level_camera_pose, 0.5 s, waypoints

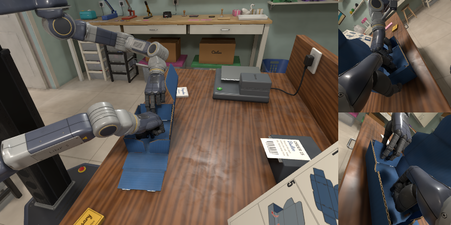R -78 434 526, 17 96 20, 61 -27 74, 0, tips 21 44 80, 17 48 125, 6 44 74, -10 40 66, -22 39 60. L -83 405 651, -1 98 -18, 10 18 98, 28, tips 15 -23 124, 24 -65 127, 4 -66 126, -9 -37 61, -21 -38 55. Base. Camera 448, -2 54 84, 100 4 0
R481608382517596520561473574000t500500500i500500500m500500500r500500500l500500500 L479601413499598482510518598028t500500500i500500500m500500500r500500500l500500500 B500500500

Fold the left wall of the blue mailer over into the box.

R480612382515597519562476575000i498514503 L480602413499598482510518598017t500494500i500505498m503505500r499497506l500499505
